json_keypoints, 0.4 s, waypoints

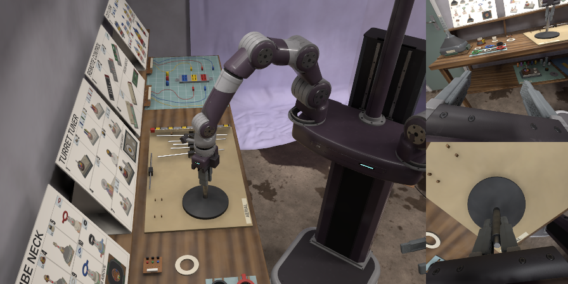R 414 -365 117, -1 1 -100, -99 -15 1, 17. L 314 294 113, 67 -71 -22, -73 -59 -35, 94. Base. Camera 1255 292 1075, -64 -48 -60, -60 80 1
{"right": {"points": [414.8, -365.5, 237.1, 432.2, -362.0, 116.9, 395.5, -367.5, 117.2]}, "left": {"points": [233.7, 378.6, 139.3, 272.8, 260.4, 93.2, 356.0, 327.1, 133.4]}, "base": [0.0, 0.0, 0.000]}

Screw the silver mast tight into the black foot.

{"right": {"points": [415.5, -364.2, 237.4, 420.8, -372.0, 117.4, 406.0, -358.5, 117.5]}, "left": {"points": [233.4, 378.4, 139.5, 272.6, 260.1, 93.3, 355.8, 326.8, 133.6]}, "base": [0.1, 0.0, 0.000]}
